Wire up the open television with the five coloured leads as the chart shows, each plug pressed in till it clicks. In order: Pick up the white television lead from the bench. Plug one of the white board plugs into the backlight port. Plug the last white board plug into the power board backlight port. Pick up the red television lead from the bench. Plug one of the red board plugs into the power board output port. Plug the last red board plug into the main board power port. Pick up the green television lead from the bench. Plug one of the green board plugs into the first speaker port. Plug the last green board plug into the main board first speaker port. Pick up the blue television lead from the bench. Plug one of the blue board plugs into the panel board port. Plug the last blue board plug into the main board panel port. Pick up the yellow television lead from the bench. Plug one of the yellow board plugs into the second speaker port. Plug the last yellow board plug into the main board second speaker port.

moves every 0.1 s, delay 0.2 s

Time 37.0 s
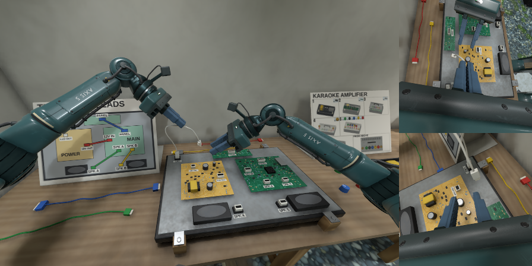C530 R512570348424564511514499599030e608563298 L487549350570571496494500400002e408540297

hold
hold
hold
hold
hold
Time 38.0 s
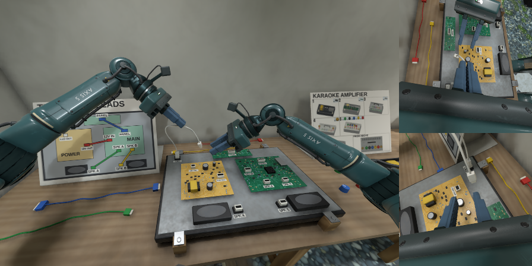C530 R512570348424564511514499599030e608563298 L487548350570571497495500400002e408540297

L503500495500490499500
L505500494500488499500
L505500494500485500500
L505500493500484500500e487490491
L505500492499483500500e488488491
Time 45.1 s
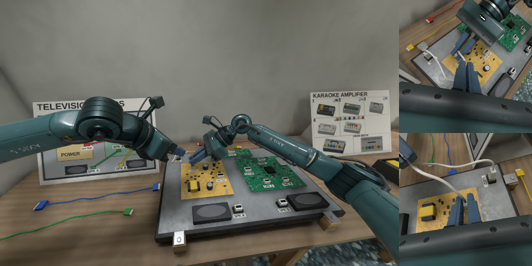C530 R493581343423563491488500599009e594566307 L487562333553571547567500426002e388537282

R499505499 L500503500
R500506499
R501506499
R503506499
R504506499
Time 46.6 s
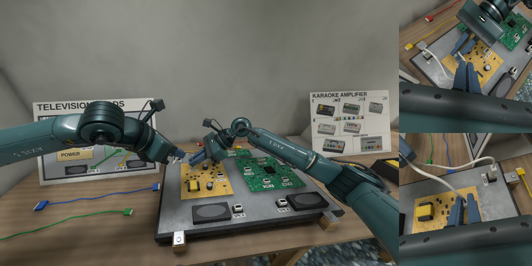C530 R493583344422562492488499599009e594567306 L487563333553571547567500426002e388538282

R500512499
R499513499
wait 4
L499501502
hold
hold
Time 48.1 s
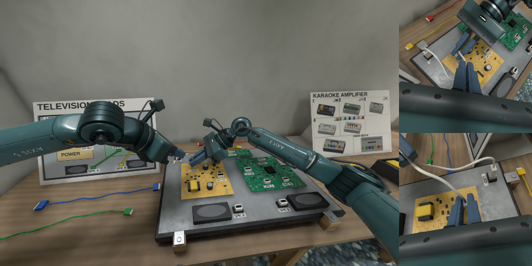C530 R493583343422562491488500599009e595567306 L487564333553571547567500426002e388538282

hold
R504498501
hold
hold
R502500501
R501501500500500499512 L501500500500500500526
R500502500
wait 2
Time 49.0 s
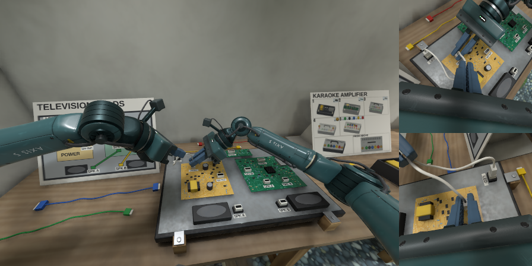C530 R493583343423563491488500599009e594567306 L487563333553571547567500426002e388537282

hold
hold
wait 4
L500500499
hold
L500500499
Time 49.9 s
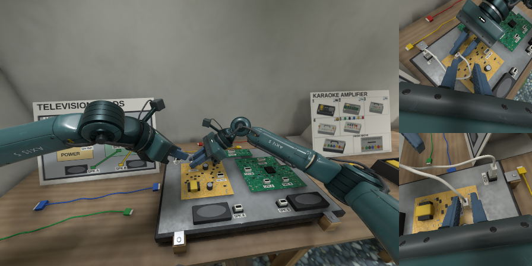C530 R493583343423563490488500599021e594567306 L487563333553571547567500426028e388538282

hold
hold
R514489502500500500515 L495484496500500500493
R528478504 L490467492
R529473504 L489460490
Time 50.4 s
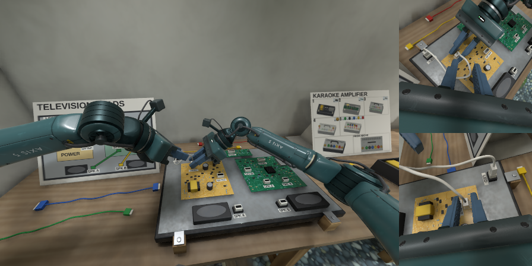C530 R494583343423563490488500599021e594567306 L487563332553571547567500426028e388537282

R523475503 L491462493
R520476502500501500500 L493468499500498500500
R518477501500502500500 L496476504500495501500e502484499
R517482499500504499500 L498490512500492501500
R518485498500506499500 L499504519500489500500
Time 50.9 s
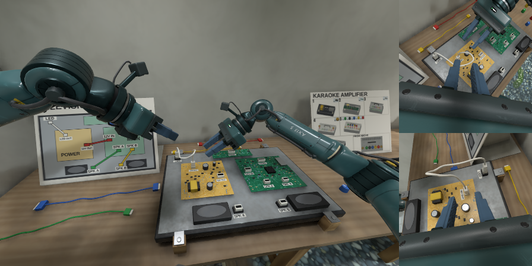C530 R508569345423563492489500599036e602561304 L482543329552570549568500427021e386529279

R520490498500507498500 L500516526500487499500
R521493497500508498500 L501525530500485500500
R521494496500508498500 L502529532500484500500
R522494496499508498500 L502529532500483500500
R521494497499509498500 L502528532500483500500
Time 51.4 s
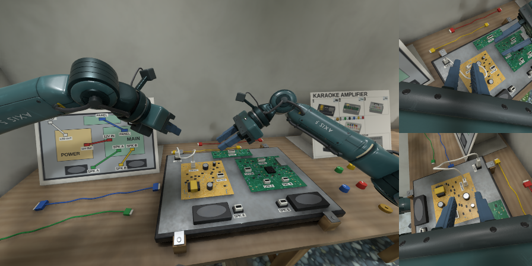C530 R517563344424566501500499600036e610556298 L481548341540571558582500443021e391527283

R520494497500508498500 L502527530500484500500
R512496498500505499500 L501517518500490500500
L500506506
R500500500
hold
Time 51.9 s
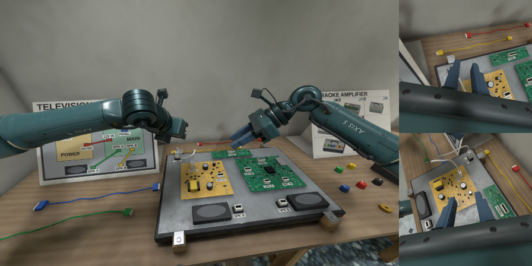C530 R528560342427568511515500599036e618553290 L482562356523571567595500468021e401532292

B500500499
B502495490
B507488474
B511480458
B514473445
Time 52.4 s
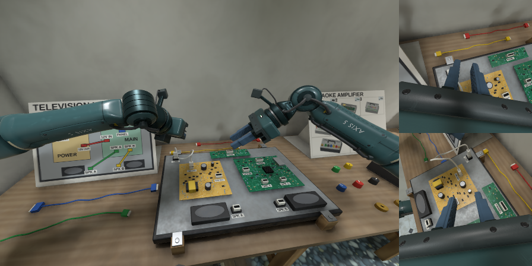C530 R528559342428568511515500599036e617553291 L482561356523571567595500468021e400532290

B515470438
B515470439
B513473445
B511479456
B507487472
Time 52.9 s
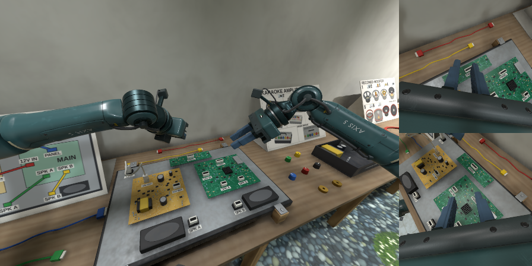C530 R528560342427568511515500599036e615553291 L482562356523571567595500468021e398532288

B502496490
hold
hold
hold
hold
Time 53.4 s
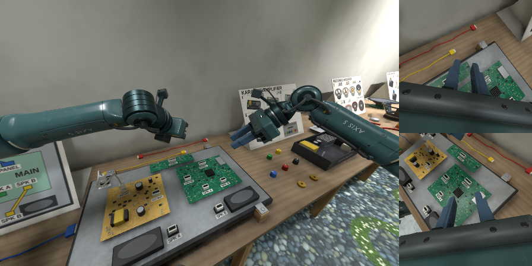C530 R528560342427568511515500599036e618553290 L482562356523571567595500468021e401532292

hold
L499501503
L497509519
L495517536
L493520544
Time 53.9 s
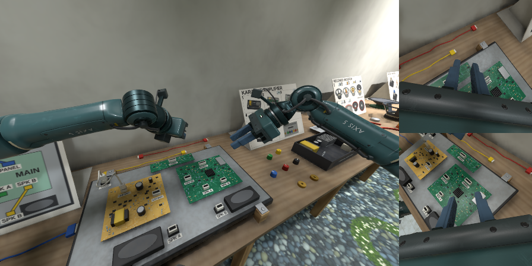C530 R528560342428568511515500599036e618553290 L482562358523571567595500468021e401532292

L493519544
L493521542501499499500
L493524540
L495527533
L496528525e511512505
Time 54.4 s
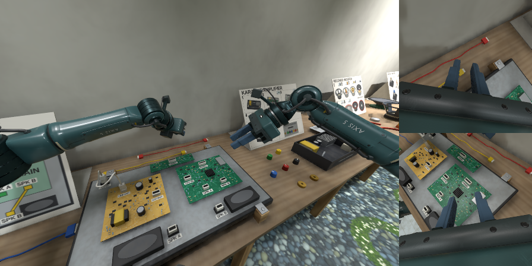C530 R528560342428568511515500599036e618553290 L478572379522571567595500468021e407539296

L498519513
L500506504
hold
hold
L501511504
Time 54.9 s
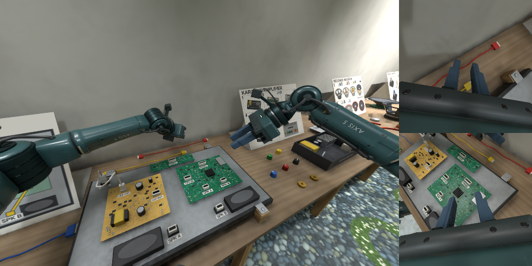C530 R528560342428568511515500599036e618553290 L476583390522571567595500468021e412545299

L501522508500499500500
L501526509
L501524508500499500500
L500519505
L500514501
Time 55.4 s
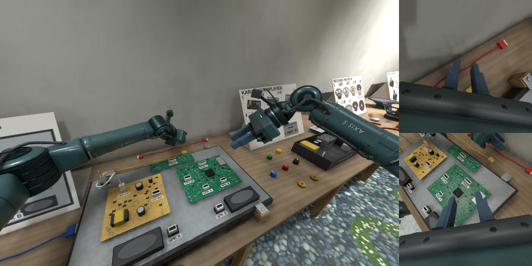C530 R528560342428568511515500599036e618553290 L476592393522571567595500469021e414549300

L500510500
L500508500
L500504500
L500501500
hold
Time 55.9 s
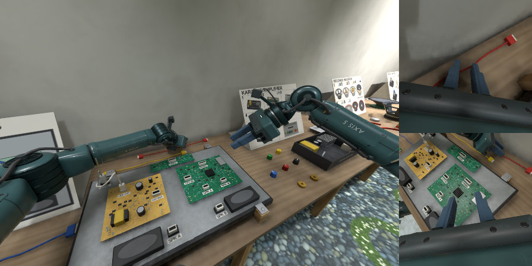C530 R528560342428568511515500599036e618553290 L477599394521571567595500470021e416553300

hold
L500502500
L500504500
hold
L500501500
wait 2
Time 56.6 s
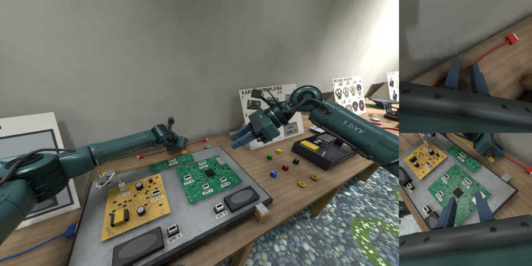C530 R528560342428568511515500599036e618553290 L477600394521571567595500470021e416553300

L500503500
L500505500
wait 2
L500503500
L500501500499500500479
L500500500
L500500500500500500500
hold
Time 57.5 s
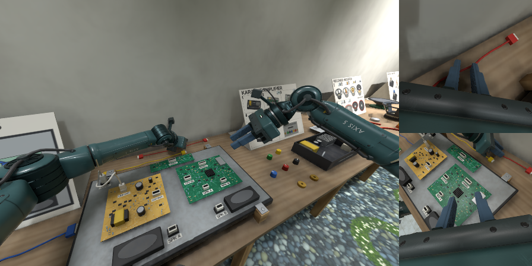C530 R528560342428568511515500599036e618553290 L476600394521571567595500470016e416553300

hold
hold
hold
L500496500
L499490500
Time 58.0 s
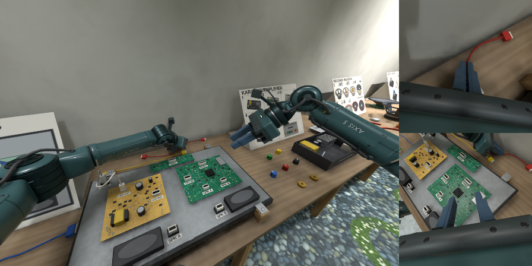C530 R528560342428568511515500599036e618553290 L477600393521571568595500470002e416553300

L499480500
L499473500
L499464499
L499456499e498476501
L499453500500499500500e500474500
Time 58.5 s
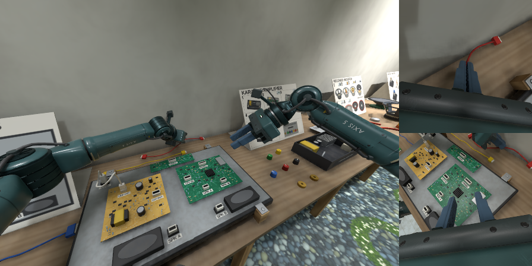C530 R528560342428568511515500599036e618553290 L476590393521571568595500470002e415550300

L500451500e504474502
L501451500
R500499500 L501450500500499500500
R500498499 L503453497500498501500
R500497499 L507456493500496501500
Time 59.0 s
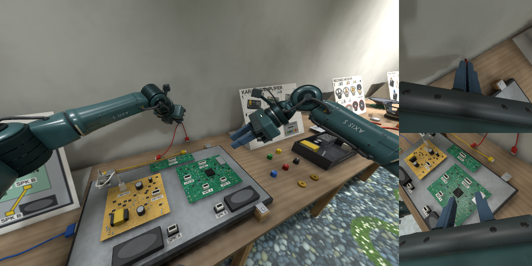C530 R528559342428568511515500599036e618553290 L476563393521571568596500471002e415536300

R500494499500500501500 L513460488500494500500
R499492498 L518463484500492500500
R499490498500499501500 L522467480500490500500
R500489497 L524472477500489500500
R500491498500499501500 L522477480500491500500
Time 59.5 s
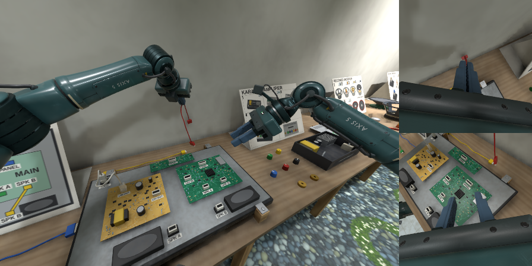C530 R527556341427567511514500599036e618552290 L483539387513571570598500482002e422522300

R499492498 L517482484500493500500
R499495499 L511488489500495500500
R500497499 L507493493500497500500
L503497497
hold
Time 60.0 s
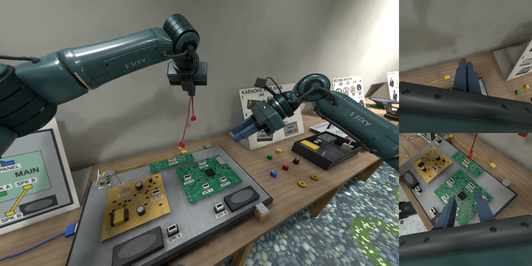C530 R527552340426566510513500599036e617551291 L492529378503570571600500496002e431513299

hold
R500500500 B499500502
B493501511
L500499500 B484503527
B474504544
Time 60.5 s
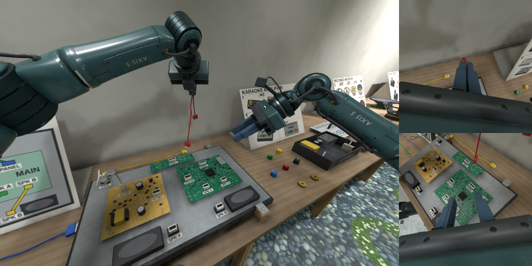C530 R527552340426566510513500599036e617551291 L493529377503571571600500497002e432512299

B468504556
B465504561
R500500500 B465504559
B469503551
B477503539
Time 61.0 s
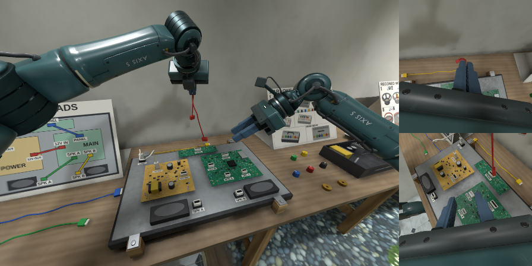C530 R527552340426566510513500599036e619551290 L493528377503570571600500496002e434512302

L501501501499499501500 B488502523
hold
hold
hold
hold
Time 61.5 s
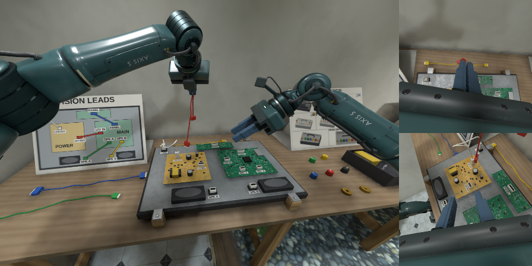C530 R527552340426567510513500599036e617551291 L493528377502571570600500497002e433512298

hold
hold
hold
R498501499 L501499497
R497501499 L502499493500499500500
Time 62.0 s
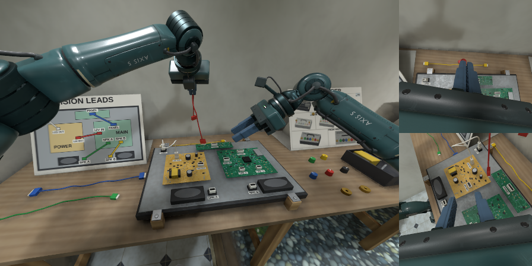C530 R527552340426566510513500599036e617551291 L493528377502571570600500497002e433512298

R494503498 L504498487500497500500
R491504497500500501500 L506497482500496500500
R488506496 L508497476500496500500
R487508496500500501500 L509496471500495500500
R486513496 L510495470499494500500
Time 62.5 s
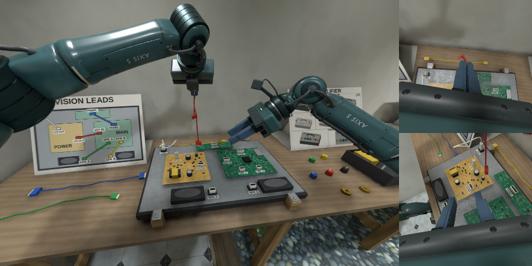C530 R524554339425566510513500599036e617552292 L495527371499571571600500502002e433510298

R486517496501500501500 L510496471499494500500
R488519496 L508497476500495500500
R491519497500500501500 L506497481500497500500
R494517498 L505498487500498500500
R497516498 L503499492
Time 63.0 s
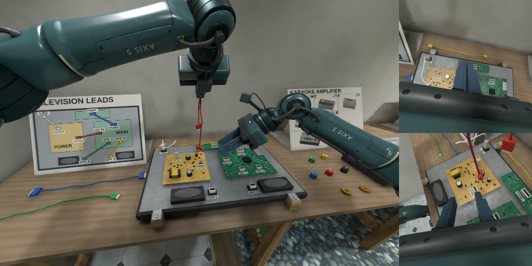C530 R517561337425565510513500599036e615555293 L500525357492571570599500511002e435505295

R499512499
R500509500 L500500499
R500504500
R500501500
hold
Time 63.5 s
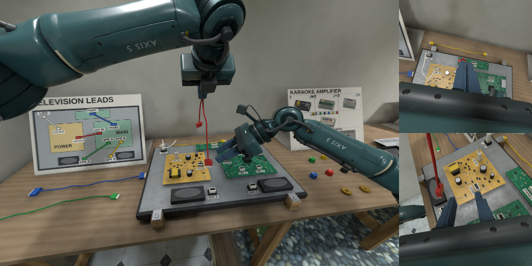C530 R516569337424564510513500599036e615558291 L501524353491570570599500513002e436504295

hold
hold
hold
L500500501
hold
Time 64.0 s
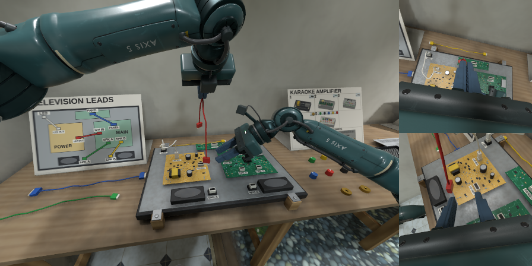C530 R516569337424564510513500599036e616558291 L501524353491570570599500513002e436504295

hold
L501500500
hold
hold
hold
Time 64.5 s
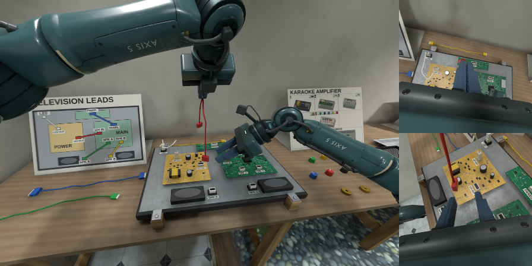C530 R516569337424564510513500599036e615558291 L502524353491571570599500513002e437504295

hold
hold
hold
hold
hold
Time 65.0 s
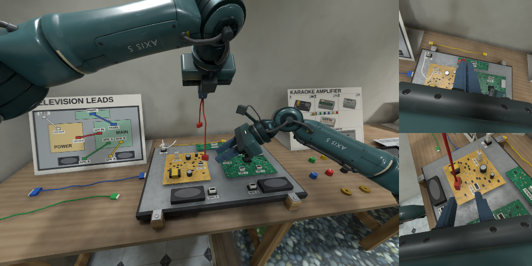C530 R516569337424564510513500599036e615558291 L502524353491571570599500513002e437504295

hold
hold
hold
R488500499500501500500
R477500498499503500500
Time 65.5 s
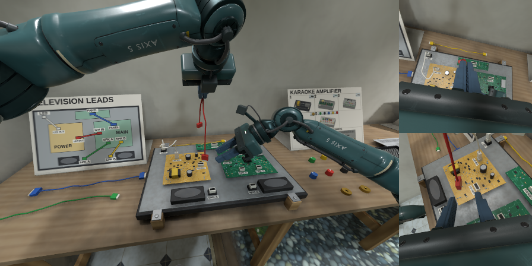C530 R516569337424564510513500599036e615558291 L502524353491570570599500513002e437504295

R473500498499503500500
R475500499499503500500
R484500499
hold
hold
